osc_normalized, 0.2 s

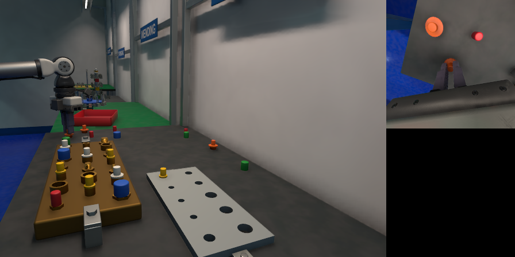R 485 443 30, 1 0 -100, 61 -79 1, 12. Base. Camera 492 -553 256, 44 87 -23, 90 -44 3

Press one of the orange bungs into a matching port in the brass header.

[0.000, 0.000, 0.062, 0.000, 0.000, 0.000, 1.00, 0.000, 0.000, 0.000]
